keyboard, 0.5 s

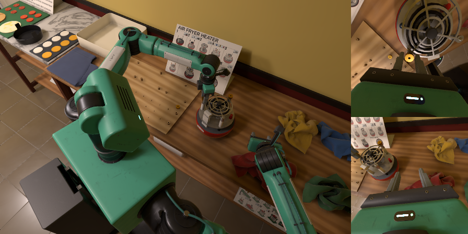R 358 787 465, 23 59 77, 96 0 -29, 52. L 153 841 721, 1 100 0, 13 0 -99, 31. Base. Camera 1887, 1 81 58, 100 -1 0

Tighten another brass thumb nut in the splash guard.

L> q59
